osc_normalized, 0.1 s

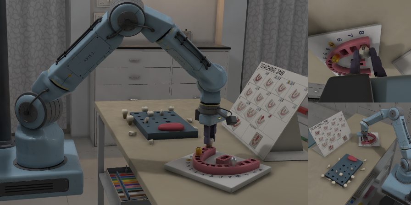R 568 -136 69, 0 0 -100, 81 59 0, 22. Base. Camera 41 -1372 494, 26 94 -23, 96 -26 3

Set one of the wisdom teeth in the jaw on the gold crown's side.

[0.001, 0.000, -0.017, 0.000, 0.000, 0.000, 0.50, 0.000, 0.000, 0.000]
